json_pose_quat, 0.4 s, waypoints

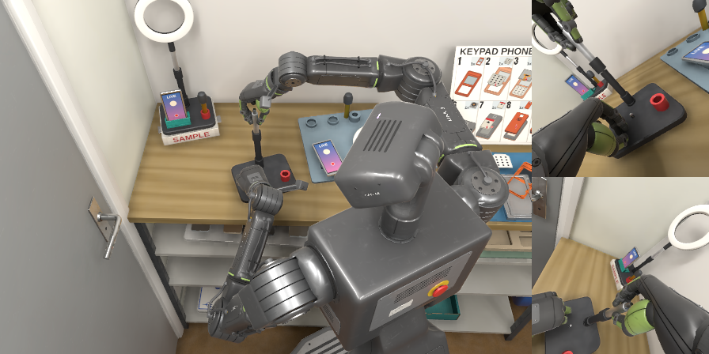R 562 29 214, 0 0 -100, 82 57 0, 7, tips 15 37 123, 24 58 125, 6 61 125, -9 40 60, -21 40 54. L 482 79 32, 30 -4 -95, -95 13 -30, 2, tips 15 -39 123, 24 -56 125, 6 -56 125, -10 -40 66, -22 -39 60. Base. Camera -313 385 1148, 57 -24 -78, -45 -89 -5
{"right": {"position": [0.562, 0.029, 0.214], "rotation": [0.001, 0.464, 0.886, -0.001], "gripper": 0.007, "thumb": [0.015, 0.037, 0.123], "index": [0.024, 0.058, 0.125], "middle": [0.006, 0.061, 0.125], "ring": [-0.009, 0.040, 0.060], "little": [-0.021, 0.040, 0.054]}, "left": {"position": [0.482, 0.079, 0.032], "rotation": [0.099, -0.651, 0.744, -0.114], "gripper": 0.002, "thumb": [0.015, -0.039, 0.123], "index": [0.024, -0.056, 0.125], "middle": [0.006, -0.056, 0.125], "ring": [-0.010, -0.040, 0.066], "little": [-0.022, -0.039, 0.060]}, "base": [0.000, 0.000, 0.000]}

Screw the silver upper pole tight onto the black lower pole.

{"right": {"position": [0.564, 0.031, 0.215], "rotation": [0.001, 0.791, 0.612, 0.000], "gripper": 0.000, "thumb": [0.017, 0.051, 0.118], "index": [0.022, 0.051, 0.122], "middle": [0.006, 0.052, 0.121], "ring": [-0.010, 0.041, 0.057], "little": [-0.021, 0.040, 0.053]}, "left": {"position": [0.481, 0.080, 0.015], "rotation": [0.095, -0.652, 0.745, -0.104], "gripper": 0.025, "thumb": [0.015, -0.017, 0.128], "little": [-0.021, -0.039, 0.060]}}
